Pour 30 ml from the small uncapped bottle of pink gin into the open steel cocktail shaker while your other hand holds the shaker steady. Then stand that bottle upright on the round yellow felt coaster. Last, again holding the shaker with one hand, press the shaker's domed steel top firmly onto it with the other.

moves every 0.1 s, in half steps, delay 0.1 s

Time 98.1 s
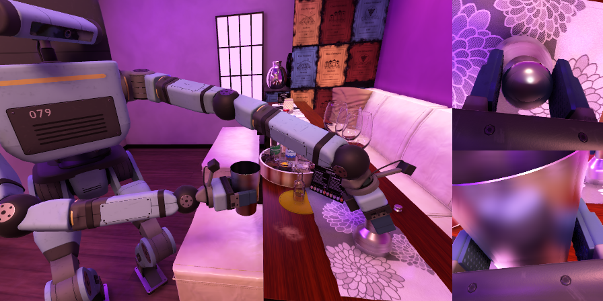C522 R514584388598500522522500402075e371578360 L589595358549587491481500402046e501532434

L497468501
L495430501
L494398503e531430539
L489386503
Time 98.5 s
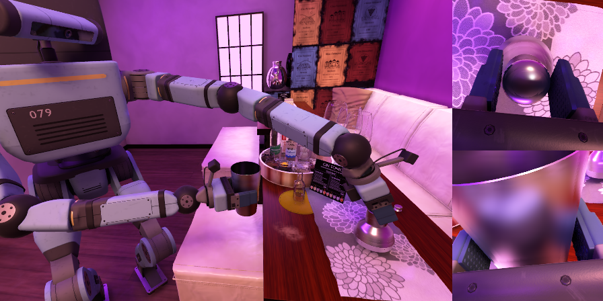C522 R514584388598500522522500402075e371578360 L588582358549587491481500402048e506523440

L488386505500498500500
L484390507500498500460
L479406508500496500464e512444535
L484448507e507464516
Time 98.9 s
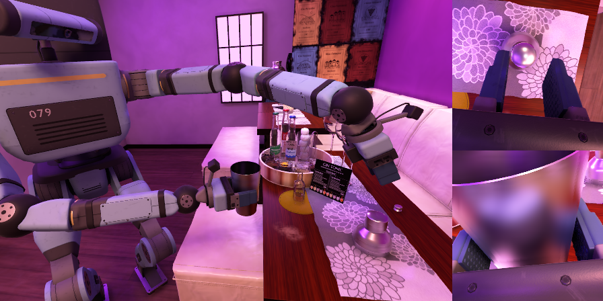C522 R514585388598500522522500402075e371578360 L585561359550586491482500402036e509512447

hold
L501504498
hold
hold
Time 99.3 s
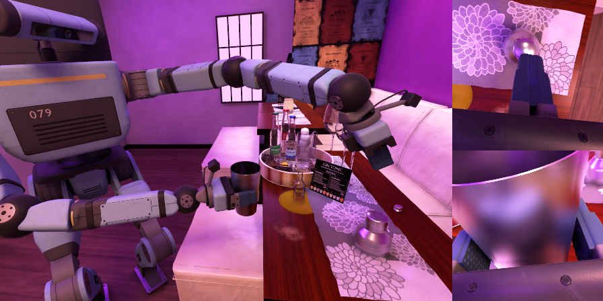C522 R514585388598500522522500402075e371578360 L584557360550586492484500401000e510508449

L504518498500500500540
L511542497500502500540
L515560495500502500540
L517564494500502500540
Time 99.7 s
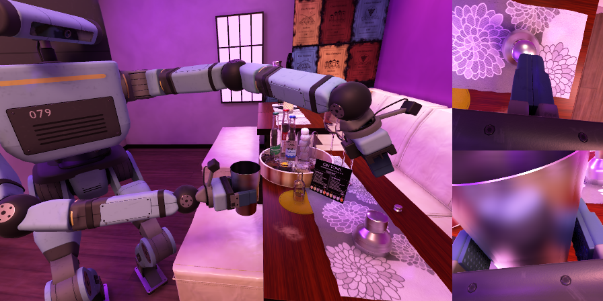C522 R514584388598500522522500402075e371578360 L586563359549587492483500401010e510510448

L514566492500502500540
L512566495500502500534
R500500500 L508564498
L504558498
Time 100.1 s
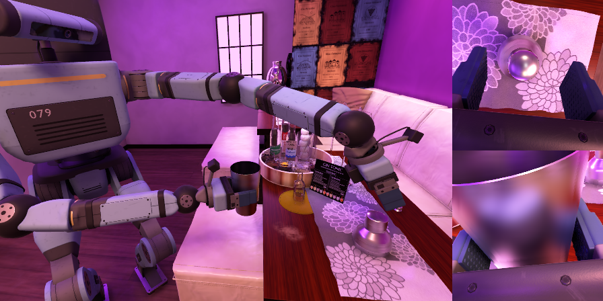C522 R514584388598500522522500402075e371578360 L589578358549587491482500402074e507520441

L501552498
L500548500
L502540501
L500532500
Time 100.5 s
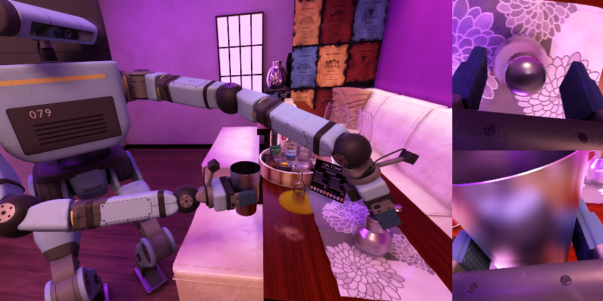C522 R514585388598500522522500402075e371578360 L589589358549587491482500402074e504528438

L498526499
L500520500
L500512500
hold
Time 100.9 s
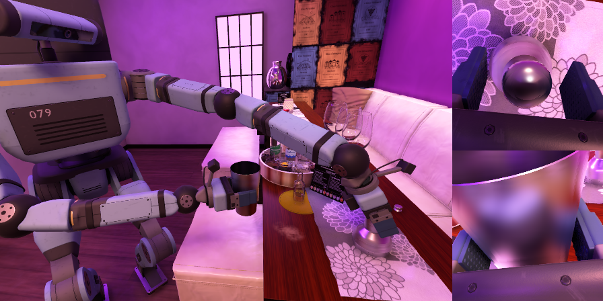C522 R514584388598500522522500402075e371578360 L589595358549587491482500402074e502532435

hold
L500500500500500500460
L500500500500500500460
L500500500500500500460
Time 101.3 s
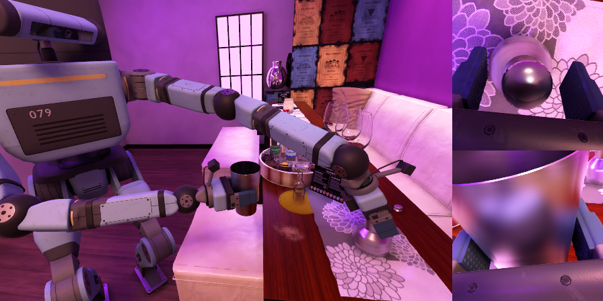C522 R514584388598500522522500402075e371578360 L589595358549587491481500402074e501533435

L499498502500500500460
L500498500500500500460
L500500500498500499490
L498500499500500500490
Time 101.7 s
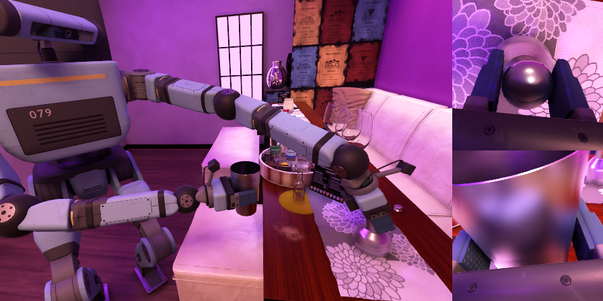C522 R514584388598500522522500402075e371578360 L589595358549586491482500402046e502532436

L500500500500500500490
hold
hold
hold
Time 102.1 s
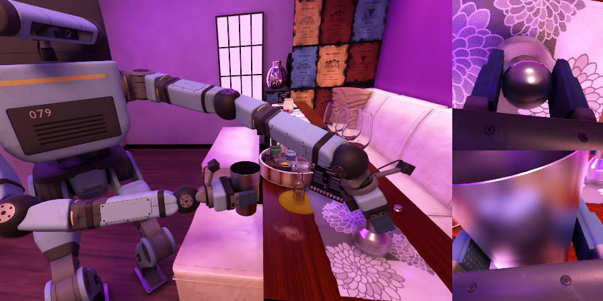C522 R514584388598500522522500402075e371578360 L589595358549587491482500402046e502532435

hold
hold
L500484500e507482504
L500466500
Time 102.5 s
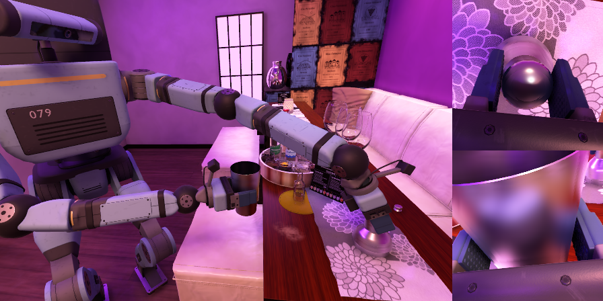C522 R514585388598500522522500402075e371578360 L589595358549587491482500402046e502532435

L498442503
L494422503
L492404502
L489396503
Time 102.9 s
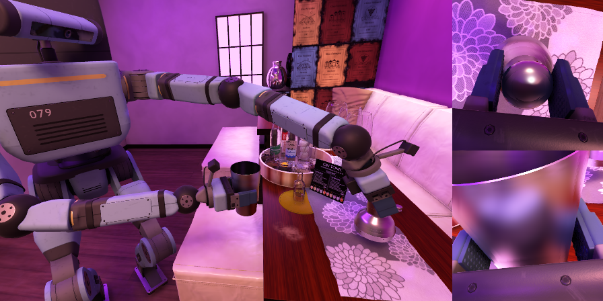C522 R514585388598500522522500402075e371578360 L588578358549586491482500402046e507521442

L488392505e515438530
L484392507500498500500e512434528
L470398512500494500500e513434533
L455408518499490502500
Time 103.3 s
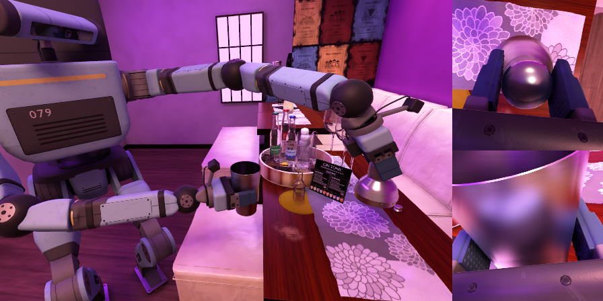C522 R514585388598500522522500402075e371578360 L583554360550586492484500401046e510506450

L435424527499486502500
L418440533502482501500
L404460537502478501500
L398476540500476500500e508466549
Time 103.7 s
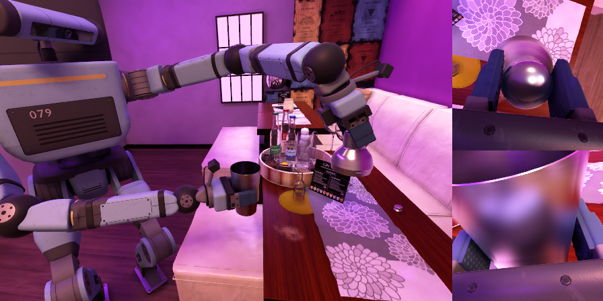C522 R514584388598500522522500402075e371578360 L566541366550586498497500400046e513496463

L397490542500474500500e505472542
L394498542501472503500e504482537
L392502541501474503500e503486527
L395502541502474501500e501488522
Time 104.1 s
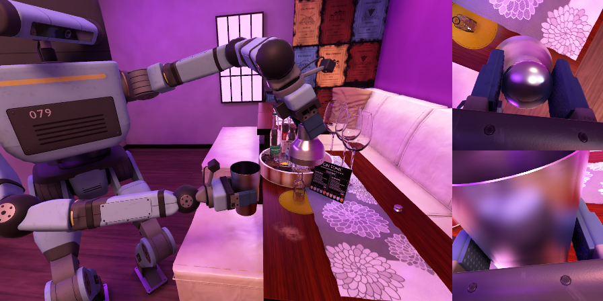C522 R514584388598500522522500402075e371578360 L546539375550586506514499401046e514492470

L395500541502474501500e500488516
L395504541501474503500
L408510534502480501500
L426518528502486501500
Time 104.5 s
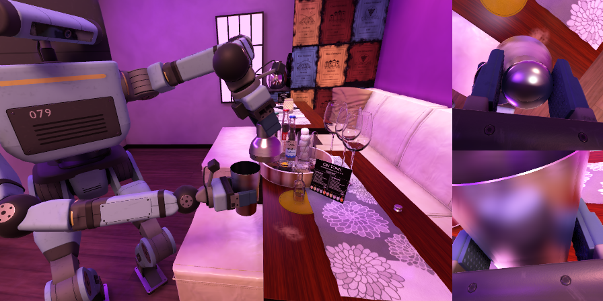C522 R514584388598500522522500402075e371578360 L523540384548586516532499405046e514490475

L447524520
L465524512
L481514505499498502500
hold
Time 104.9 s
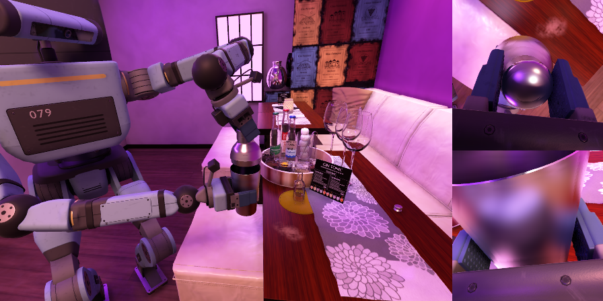C522 R514585388598500522522500402075e371578360 L513544387547587518536500407046e515491476

hold
hold
L500510500501500498500
L500518500
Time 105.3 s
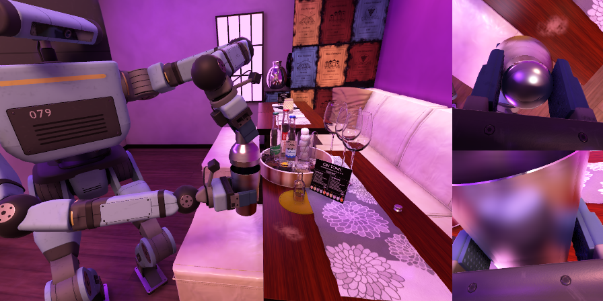C522 R514584388598500522522500402075e371578360 L513545387547586518537500407046e515492475

L500520500498500499500
L500518500498500499500e500500500
L499518502
L500516500
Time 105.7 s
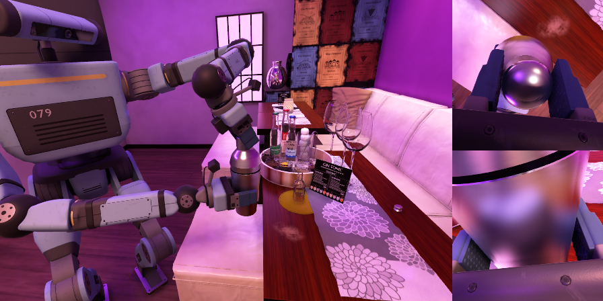C522 R514585388598500522522500402075e371578360 L513549387547586518537499407046e515493475

L500516500
L500514500
L500514500
L500516500
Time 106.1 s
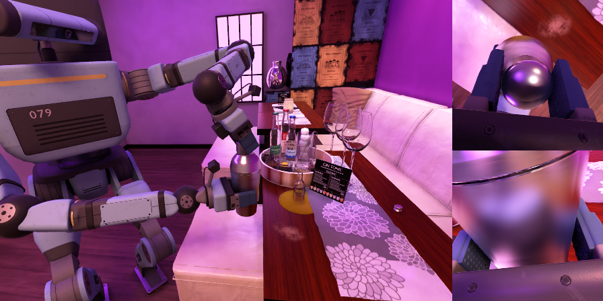C522 R514585388598500522522500402075e371579360 L513552387547586518537499407046e515494475

L499520502499500497500
L501524503
hold
hold
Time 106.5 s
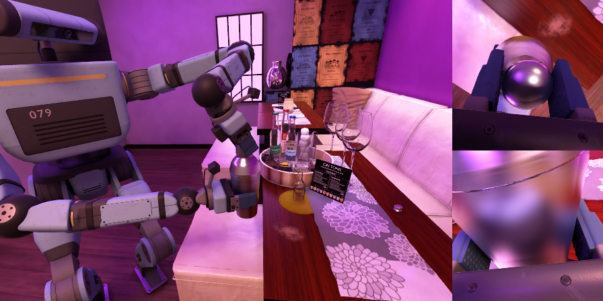C522 R514586387598501522522500402075e371579360 L512554387548586518537499407046e515495474

L502510501
L502506501
L502502501
L502500501
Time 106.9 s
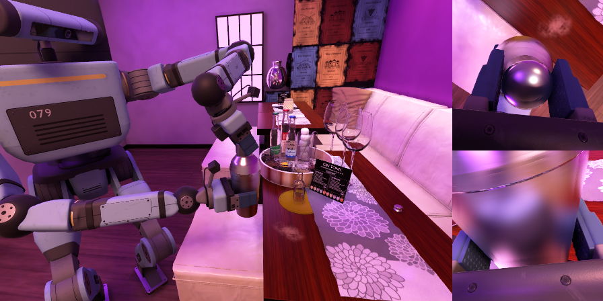C522 R514585388598501522522501402075e371578360 L512553387548586518537499407045e515494474

L502496501
L502494501
L500496500
hold
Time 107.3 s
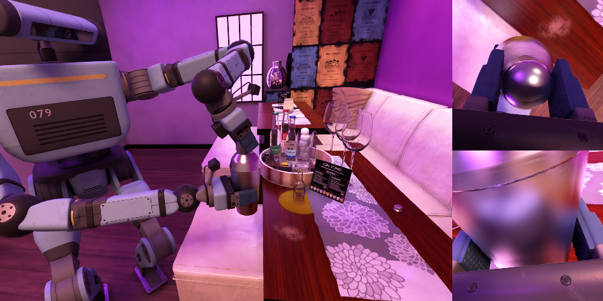C522 R515584388598500522522501402075e371578360 L513551388548586518537499407045e515494475

L501500498
hold
R498504499498500499519
hold
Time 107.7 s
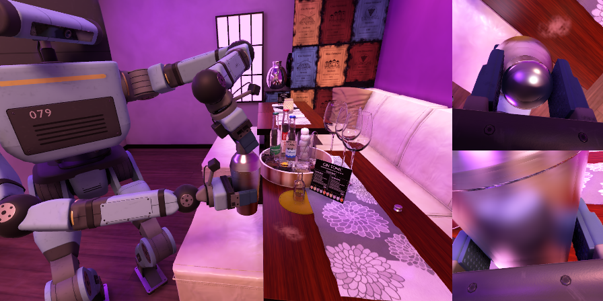C522 R515584388598500522522501402075e371578360 L513552388548586518537499407045e515494475

hold
R498506499499500502500
R495504497
R476502493
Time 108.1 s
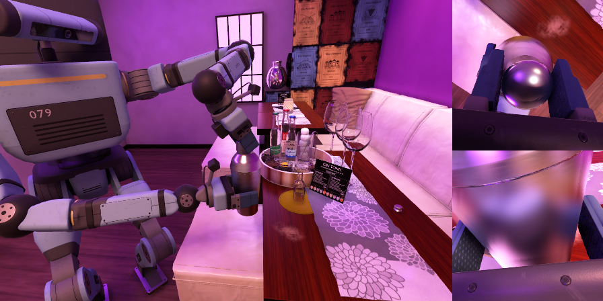C522 R514584388598500522522500402094e371578360 L513552387548586517537498407045e515494475

R453502489 L502498501
R435502485 L517498503
R426500484 L535498504
R424502483 L549498496e500496504
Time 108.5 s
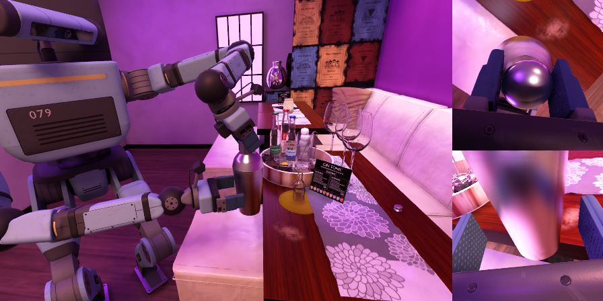C522 R503584385598501522522500402094e362584355 L516552388548586517537498407045e516494476

R426500484 L554498476
R433500484 L546496448
R444502488 L539496430
R469502494 L535496421
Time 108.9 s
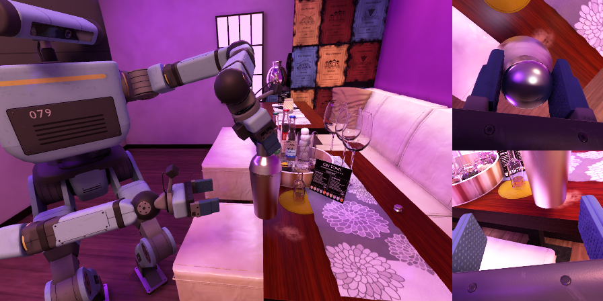C522 R487584382598501522522500402094e347591349 L527552381548586518537499407045e515495472

L533500420e480504423
L528510428e480508428
L523520441e482512443
L513532466
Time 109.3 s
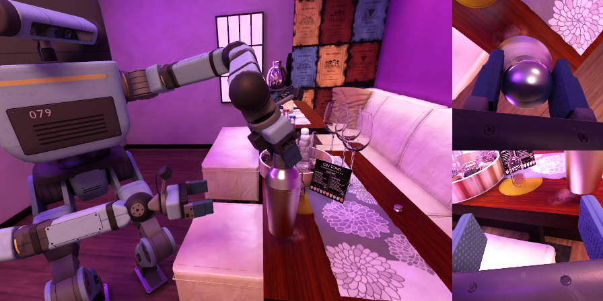C522 R485584381598500522522500402094e343592348 L534553364548586518537499407045e511496456

L505540487
L499536497
L498524499
L498514499
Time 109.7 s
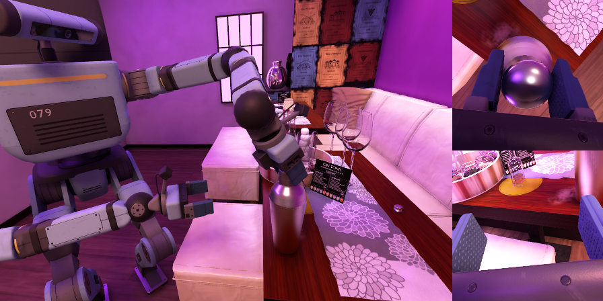C522 R485585381598501522522500402094e343592348 L535562361548586517537498407045e510501451

L499510502500500500529
L499508502
L500508500
hold
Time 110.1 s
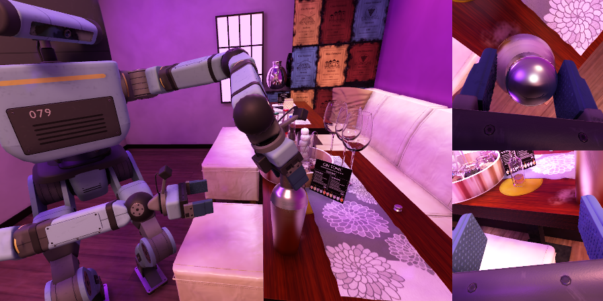C522 R485584381598500522522500402094e343592348 L535563361548586517537498407068e510502451

hold
hold
hold
R500500500 L500478500
